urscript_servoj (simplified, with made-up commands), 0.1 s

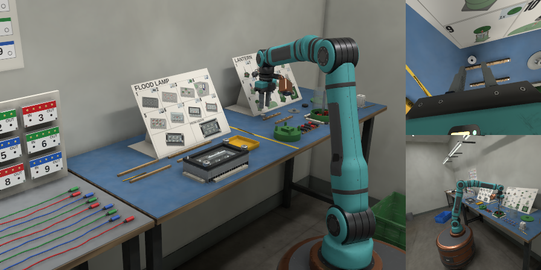R joints 29 13 93 0 73 154, 691 -353 64, 0 1 -100, -5 -100 -1, 35. Base. Camera -512 1446 730, 62 -70 -36, -75 -66 1
servoj([0.5114, 0.2350, 1.6300, 0.0041, 1.2790, 2.6802])
rq_move(174)
set_base([0.000, 0.000, 0.0000])

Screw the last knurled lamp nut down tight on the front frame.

servoj([0.5103, 0.2378, 1.6401, 0.0016, 1.2631, 2.6823])
set_base([0.000, 0.000, 0.0002])
